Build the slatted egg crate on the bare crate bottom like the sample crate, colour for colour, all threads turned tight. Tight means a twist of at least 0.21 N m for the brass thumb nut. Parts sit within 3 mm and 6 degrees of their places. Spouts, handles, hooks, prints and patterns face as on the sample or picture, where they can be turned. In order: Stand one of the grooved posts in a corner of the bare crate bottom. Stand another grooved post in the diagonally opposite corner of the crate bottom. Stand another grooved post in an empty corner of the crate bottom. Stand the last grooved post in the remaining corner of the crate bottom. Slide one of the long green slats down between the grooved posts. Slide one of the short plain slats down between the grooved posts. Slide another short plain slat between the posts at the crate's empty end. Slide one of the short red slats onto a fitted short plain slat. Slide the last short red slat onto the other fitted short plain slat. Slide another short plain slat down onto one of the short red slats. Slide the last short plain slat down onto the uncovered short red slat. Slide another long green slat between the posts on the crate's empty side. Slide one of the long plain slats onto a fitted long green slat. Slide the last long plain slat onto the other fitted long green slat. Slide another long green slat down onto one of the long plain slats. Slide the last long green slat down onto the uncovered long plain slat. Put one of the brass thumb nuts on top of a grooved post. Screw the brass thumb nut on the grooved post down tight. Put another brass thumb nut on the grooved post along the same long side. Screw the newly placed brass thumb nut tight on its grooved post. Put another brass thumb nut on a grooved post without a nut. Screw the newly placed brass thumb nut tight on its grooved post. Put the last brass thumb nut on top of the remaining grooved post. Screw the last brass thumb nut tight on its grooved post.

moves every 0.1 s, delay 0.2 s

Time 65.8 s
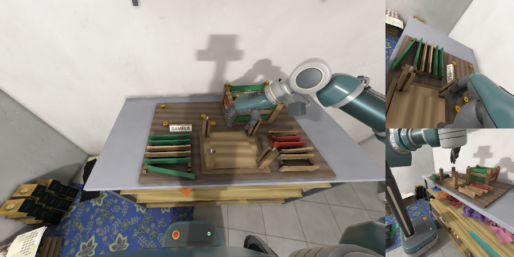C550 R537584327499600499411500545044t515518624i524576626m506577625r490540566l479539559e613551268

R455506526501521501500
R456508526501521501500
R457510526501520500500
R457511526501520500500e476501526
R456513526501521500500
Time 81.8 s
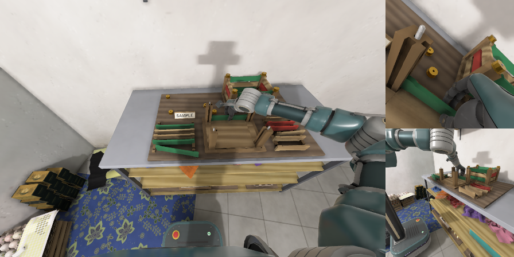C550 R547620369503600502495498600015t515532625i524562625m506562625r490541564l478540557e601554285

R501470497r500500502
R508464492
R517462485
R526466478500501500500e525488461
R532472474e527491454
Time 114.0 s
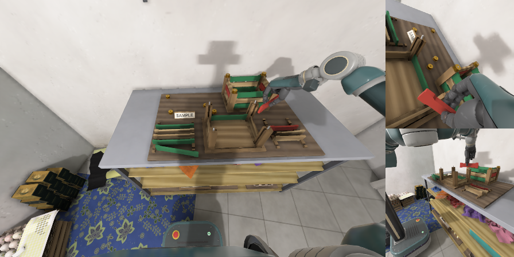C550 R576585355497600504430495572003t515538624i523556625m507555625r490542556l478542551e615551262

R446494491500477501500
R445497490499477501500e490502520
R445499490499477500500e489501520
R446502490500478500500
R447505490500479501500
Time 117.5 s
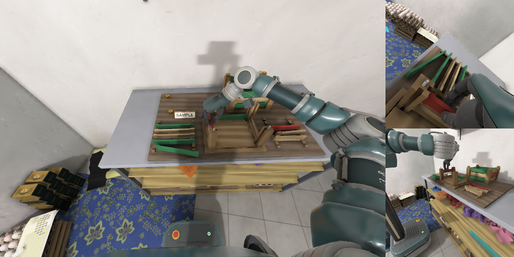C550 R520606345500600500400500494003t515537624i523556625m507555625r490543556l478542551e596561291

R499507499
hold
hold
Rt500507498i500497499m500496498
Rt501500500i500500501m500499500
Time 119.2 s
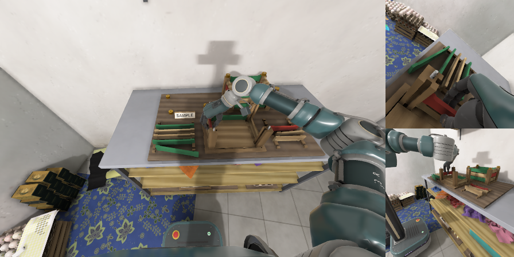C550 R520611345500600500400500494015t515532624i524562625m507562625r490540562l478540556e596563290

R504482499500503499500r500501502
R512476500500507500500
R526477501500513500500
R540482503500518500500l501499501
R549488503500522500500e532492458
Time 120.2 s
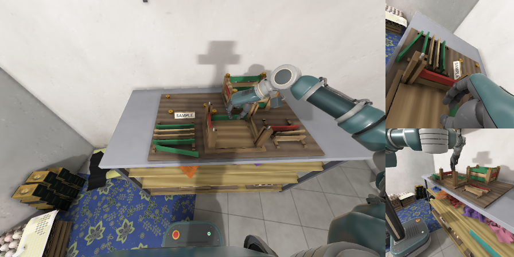C550 R551598348499600501410499543015t515532624i524562625m507562625r490540566l479539560e612554268

R551504503501527500500
R550505503501527500500
R550508503500526500500
R550510503500526500500
R549514503500526500500
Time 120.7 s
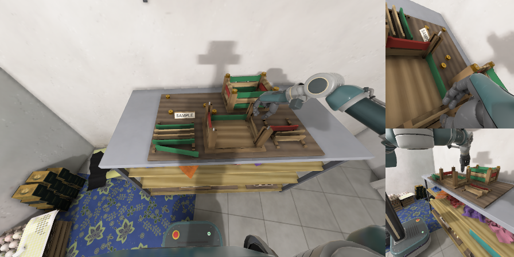C550 R580599351499600502442497581015t515532624i524562625m507562625r490540566l479539560e618553252

R548518503500524499500
R543522503501522499500
R534525502501519500500
R522525500500515500500
R511523499500510499500
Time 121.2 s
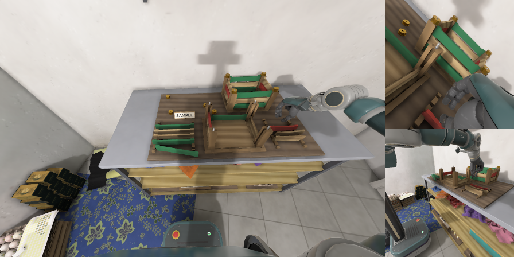C550 R606609353500600504483496598015t515532624i524562625m507562625r490540566l479539560e619552246

R502517499500506499500
hold
hold
R496500499
hold
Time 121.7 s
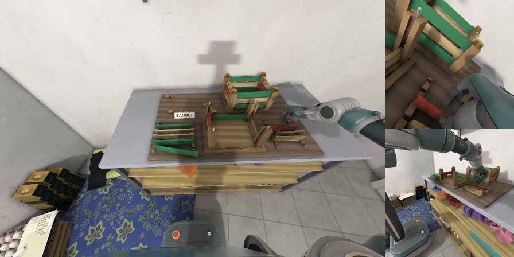C550 R612617353501600504497496600015t515532624i524562625m507562625r490540566l479539560e619553246

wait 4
R495506499
R495512499
R496516498
R497516498
R496513498
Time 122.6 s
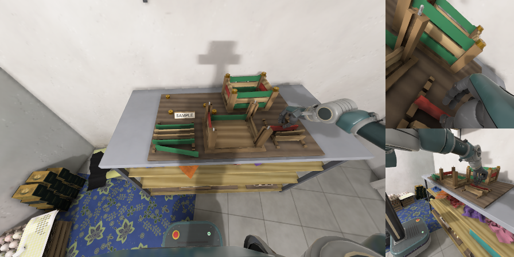C550 R612620354501600504496496600015t515532624i524562625m507562625r490540566l479539560e619554247

R496510498
R496506498
hold
hold
hold
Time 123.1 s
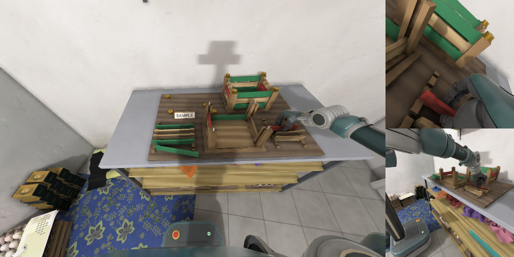C550 R611625353501600504496496600015t515532624i524562625m507562625r490540566l479539560e619555247

Rt500505500i500496500m500495500
hold
R497500498499501501500t500505500i500496500m500495500
Rt500505500i500496500m500495500
R496500498500500500500t500501500i500496500m500499500
Rt500499500i500495500
Rt501505498i500499499m499497498
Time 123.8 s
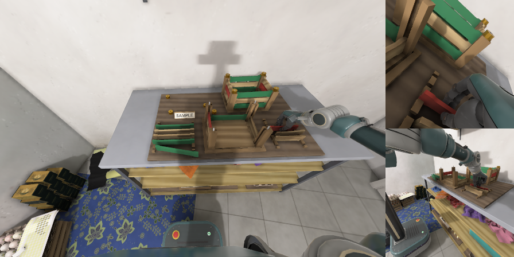C550 R612625353500600504497496600006t515536625i524557625m507557626r490540566l479539560e619555247

Rt501512496i499497498m499494497r500501498l500501498
R496500498t502517494i498496498m499493497r500500497l501500497
R496497499i498494498
R497492499m499492497r500500497l501500497
R497485498500498500500r500500497
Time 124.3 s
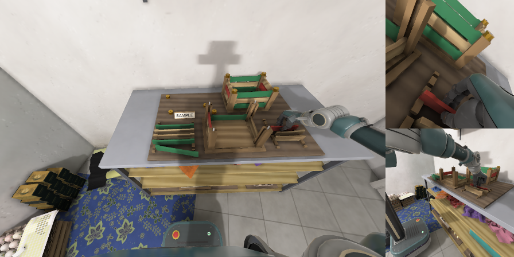C550 R611625353500600504497496600003t515538624i523556625m506556625r490540564l479539558e619555247

R496474498500492500500l500500498
R494463498500484500500t501514495r500500497l500500498
R489455498500473500500
R483453497500464500500r500501497l500501498e499497511
R476456497500460501500e497498519
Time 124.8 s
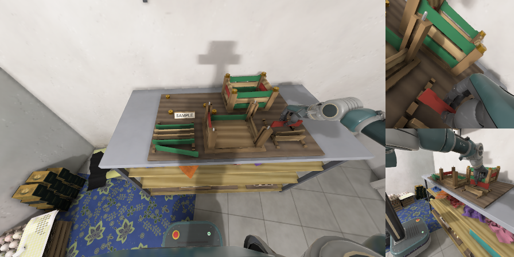C550 R611612353500600504481496598003t515538624i523556625m506555625r490540560l479539554e619553246

R471460496500460501500
R466466494500460500500r499501499l500501498
R461471493500459500500
R456476492500459501500
R453482492499460501500r500501499l500501499
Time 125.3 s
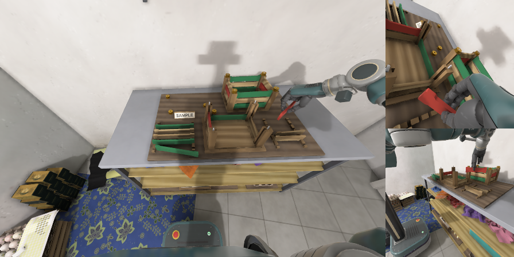C550 R598590351497600503421496561003t515538624i523556625m505555625r490541557l479541552e616551258

R454492492499465500500e487499531
R459502492499471500500i499493497r500501499e488501524
R474511494499482500500t500513495r500501499
R489518497499492500500
R498513499
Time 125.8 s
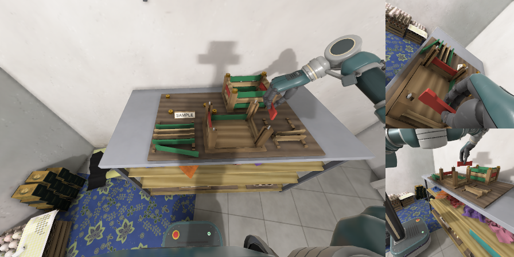C550 R576584347494600500400494501003t515538624i523556625m505555625r490542556l478542551e610552272

R500505499
hold
hold
R498503497500499499500
R499506496500498499500
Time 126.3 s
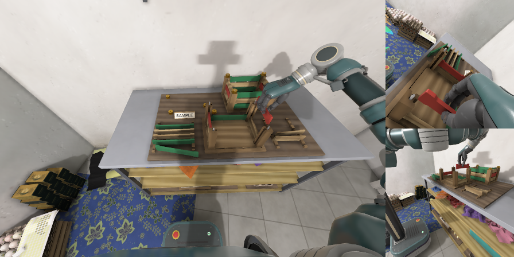C550 R575589347494600499400494498003t514537624i523556625m505555625r490543556l478542550e610553273

R499507496
R499505498
R499505500
R498505500
R498506499502500499500
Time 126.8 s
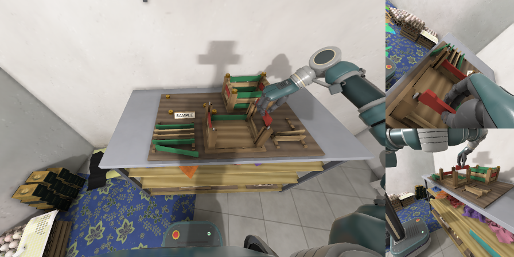C550 R575591346495600499400495496003t514537624i523556625m505555625r490543556l478542550e610554272

R498506498
R499503498502500500500
R498501499
hold
hold
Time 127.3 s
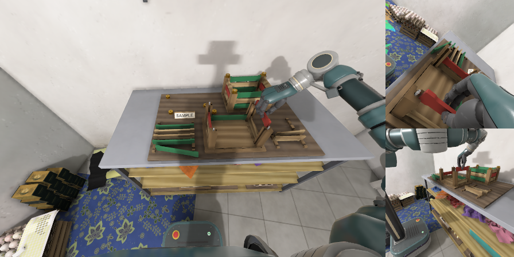C550 R575594346495600501400496496003t514537624i523556625m505555625r490543556l478542550e611555271

R498507499
R498515498501500500500
R499523498
R499527498t500513496i499494498m500492496
R499527499
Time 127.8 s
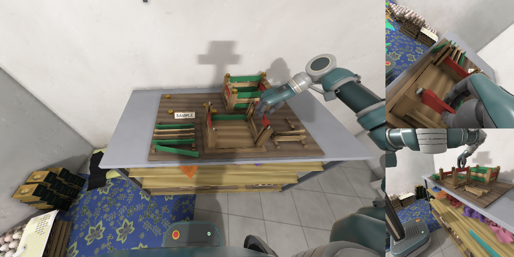C550 R575598346495600502400495496003t514537624i523556625m505555625r490543556l478542550e611556270

R498523499
R498518499
R498513499
hold
hold
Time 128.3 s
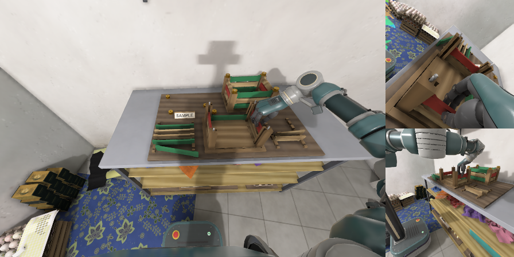C550 R575610346495600502400495496003t514537624i523556625m506555625r490543556l478542550e611560270

R498501499500500499500
hold
hold
Rt500510497i499496498m500494497
Rt500503499i500499499m500498499
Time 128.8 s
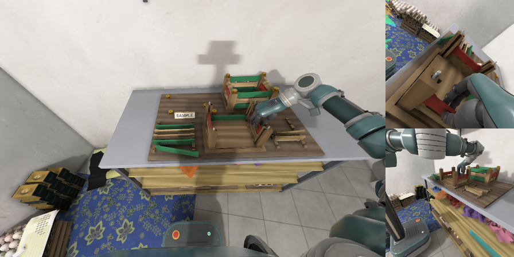C550 R575611346496600502400496496004t514537624i523556625m506556625r490543556l478542550e611560270

Rt500499500i500501500m500501500
Rt500499500i500501500m500501500
Rt500498500i500502500m500502500
Rt500498500i500503500m500503500
R499500498t500496500i500504500m500504500
Rt500497500m500504500r500499502l500499501
Rr500499504l500499503
R498500499t501499500r500497504l501498506
Rt501500500r500499506l500499504
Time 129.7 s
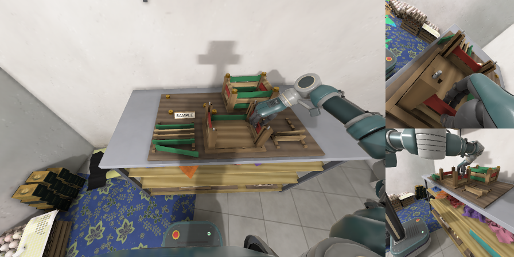C550 R575611346496600502400496496014t514532624i523561625m506561625r490542557l478541551e611560270

Ri500501501r500499503
R498499499r500500502l500500502
R498493499r500500502
R499485499e501494499
R502476498500504500500r500500502l501500502
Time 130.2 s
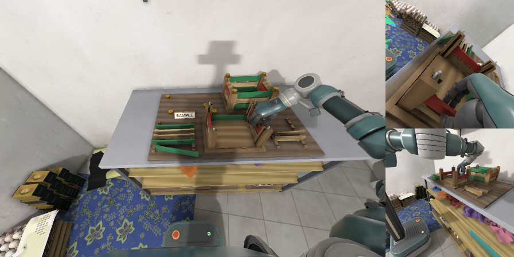C550 R575611346496600502400496496015t515532624i523562626m506562625r490540562l478540556e611559270

R508472498500509500500r500500502
R522480498500520500500r500500502
R535493497499532500500l500499501
R540502496499537500500
R538505497499538500500
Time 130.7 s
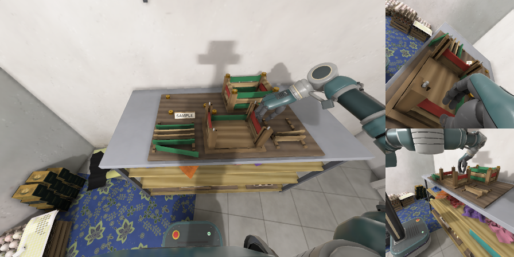C550 R582600346496600503402496518015t515532624i523562626m506562625r490540566l479540559e616555261

R535508498499538500500
R534511497499538500500
R533515496500538500500
R531518497500537500500
R526521497499534500500
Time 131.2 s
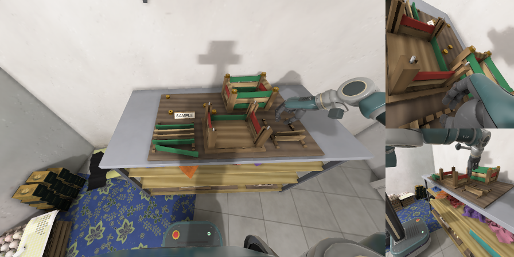C550 R603604345498600503437496578015t515532624i523562626m506562625r490540566l478539559e620551243

R520523498499530501500
R511522498500523501500
R504519498500516500500
R499511498
R497504499500502500500
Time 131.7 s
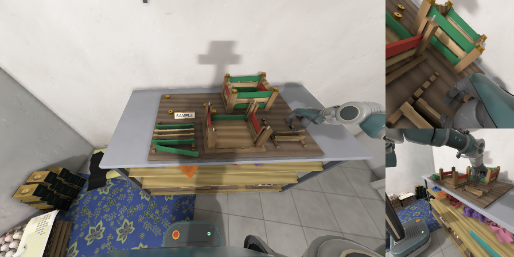C550 R615616344500600504486496599015t515532624i523562626m506562625r490540566l478539559e620550237

hold
R496500499
R496501499
R496505499499500500500
R496511499
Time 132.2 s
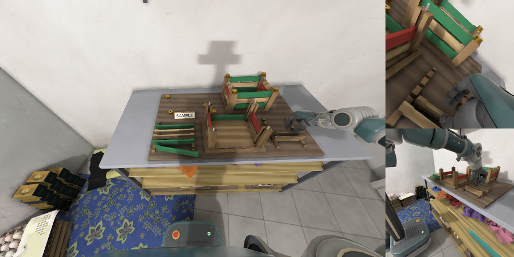C550 R616617344500600505490495599015t515532624i523562626m506562625r490540566l478539559e620550237

R496514499
R496515499
R495513499
R495510498
R495506498
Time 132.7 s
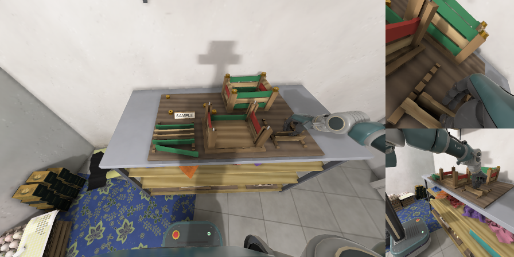C550 R616624344500600504490496599015t515532624i523562626m506562625r490540566l478539559e620551239

hold
Rt500497501
hold
Rt500500501i500496500m500497500
Rt500504500i500494500m500495500
R497501497t500505500i500494500m500495500
Rt500505500i500493500m500494500
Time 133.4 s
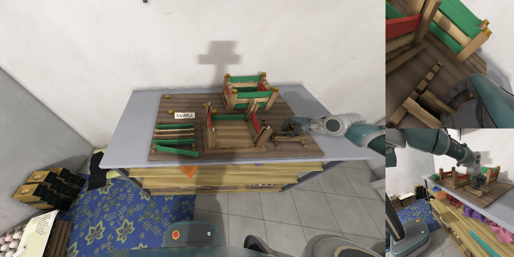C550 R616625344500600504490496599011t515534624i523561626m506560626r490540566l478539559e620552239

Rt500500499i500498500m500499500
Rt500505498i499496498m500497498r500500499
Rt501511496i499494497m500495497r500500497l501501498
Rt501515495i498492496m499493496
Rr500500497l501501497
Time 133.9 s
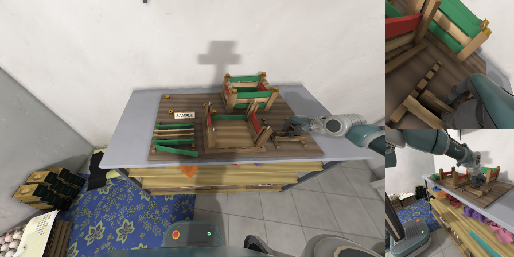C550 R616626344500600504490496599005t515537624i524556626m506557626r490540565l478539559e620551239

R495499499r500500497
R496497499l500500498
R496492499t502513495r500500497l500500498
R496486499
R496476499500499500500r500501497l500501498
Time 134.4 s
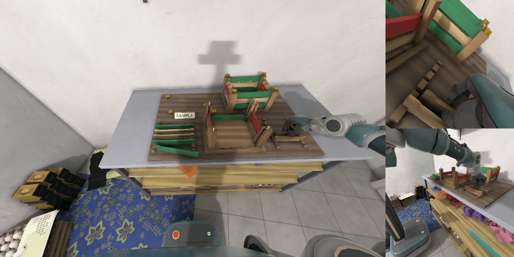C550 R616625344500600504490496599003t515538624i523556625m506556625r490540561l479540556e620551239

R495466499500497499500
R490458499500492500500r500501498l500501498
R482455499500487500500
R472458500500483500500r499501498l500501498
R463463500499481500500
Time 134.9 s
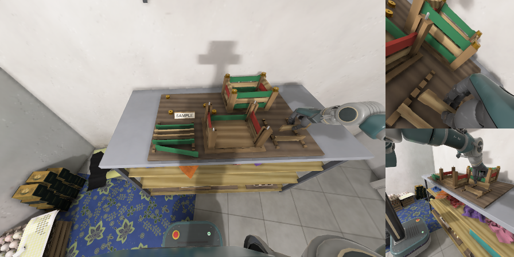C550 R614608344500600504482496598003t515538624i523556625m506556625r490541558l478541553e620549237

R457469501499480500500
R453474501500479500500
R452479500500479501500
R451482500500479501500
R450486500500479500500
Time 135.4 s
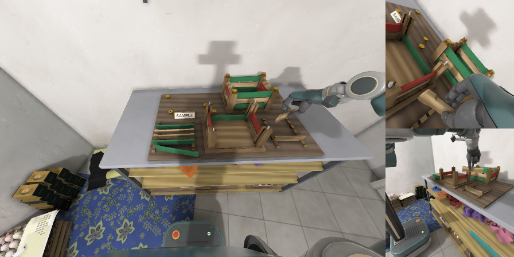C550 R594590345499600504449496586003t515538624i523556625m506556625r490542556l478542551e620551244

R450489500499479500500
R450492500499479501500
R449493500500479501500e494497523
R449495500500479500500e492494524
R449496500500480500500
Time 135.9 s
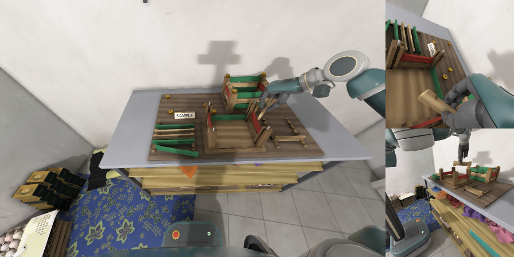C550 R568583345496600503420495559003t515538624i523556625m506556625r490542556l478542551e616553260

R447500500500480501500
R447501500500479501500
R447504500500480500500
R448506500500482500500e483505525
R453510500500484501500e484506521
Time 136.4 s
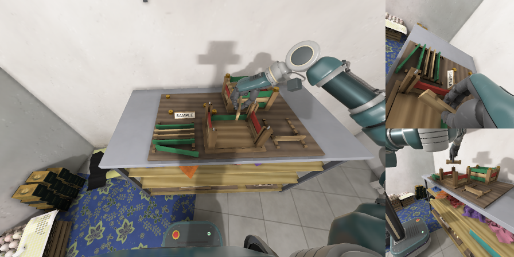C550 R541582346495600501403495524003t515538624i523556625m506556625r490542556l478542551e606554279

R461512500500487501500e487508515
R473514499500490500500e493509507
R484513499500493500500
R492509499
hold
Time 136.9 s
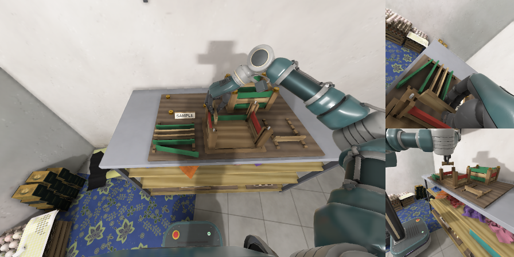C550 R521588346495600500400495499003t515538624i523556625m506556625r490542556l478542551e597557291

hold
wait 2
R499501499
R500501499
hold
hold
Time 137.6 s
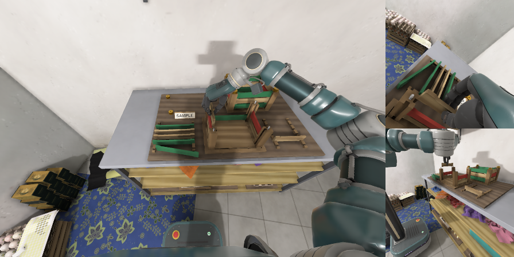C550 R520589346494600500400494498003t515538624i523556625m506556625r490542556l478542551e596557291

hold
R498504498501500499500t501514496m500494498r500501500
R497507497502499498500
R498507497502499498500
R498506498
R499506500
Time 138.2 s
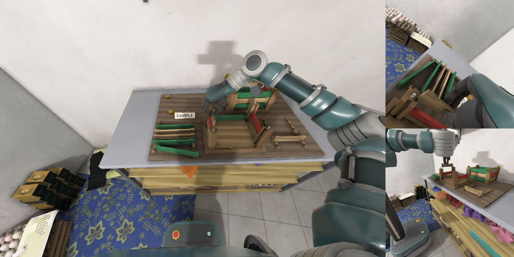C550 R520591345496600501400496497003t515538624i523556625m506556625r490542556l478542551e596558290

R499506501
R498506500501500500500
R498506498502500500500
hold
hold
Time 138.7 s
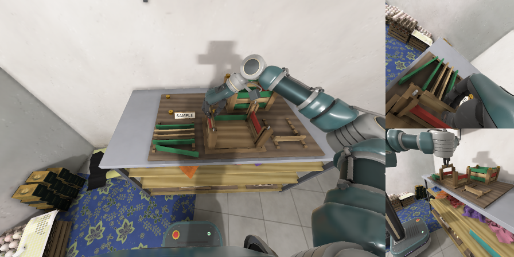C550 R520594345496600503400496497003t515538624i523556625m506556625r490543556l478542551e597559290

hold
R498501498500502499500
R499501496499503498500
R499501497498503498500
R499502499498502499500
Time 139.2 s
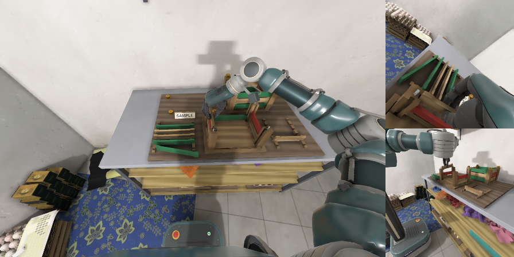C550 R520594345497600504400497499003t514538624i523556625m506556625r490543556l478542551e597559289

R499502500498501500500
R498502500498499500500
R498501500498498500500
R497501499498498500500
R498501499498500500500
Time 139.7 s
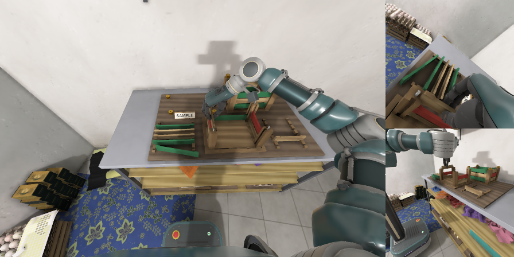C550 R520595345498600500400498499003t514538624i523556625m506557626r490543556l478542551e597559290

R499502500
R499502500499501499500
Rt501514494i499493498m500493496
R499500499
hold
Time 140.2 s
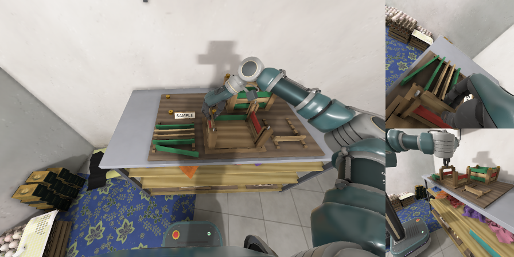C550 R520595345498600498400498500003t514538624i523556625m506556626r490543556l478542551e596559291

R499501499
R498505500
R498510500500499500500
R499513500
R499513499
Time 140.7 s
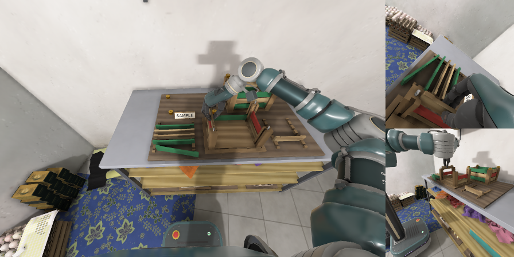C550 R520597345498600498400498499003t514538624i523556625m506556625r490543556l478542551e596560291

R499511499
R498508499
R498505499
R498502499500500500500
R499502499
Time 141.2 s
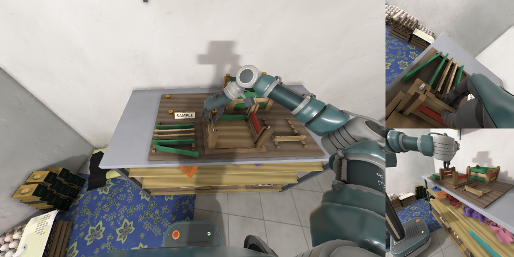C550 R520602345498600498400498499003t514538624i523556625m506556625r490543556l478542551e596562291

Rt502514496m500494498
Rt502511496i499495498m500495498
Rt500504499i500498499m500498499
Rt500499500i500501500m499500500
Rt500499500i500501500m500501500
Rt500498500i500502500m500502500
Rt500498500i500503500m500503500
Rt500497500i500504500m500504500
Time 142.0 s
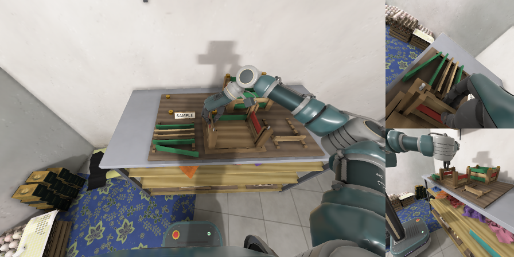C550 R520602345498600498400498499007t514536624i524557625m506557625r490543556l478542551e596562290

Ri500504500r500499502l500499501
Rl501498503
Rr500498506l501498506
Rt501499500r500499504l500500504
Rl500499503
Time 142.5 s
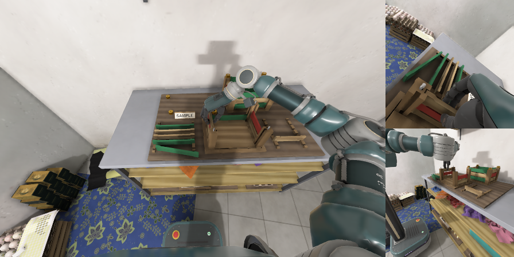C550 R520602345498600497400498499014t514533624i524562625m506562625r490542558l478540553e596562290

R498499499r500500502l500500502
R498493499r500500502
R500487499500501500500r500500502l501500502e510494491
R506480498500504500500r500500502e515490486
R516476498500508500500r500500502
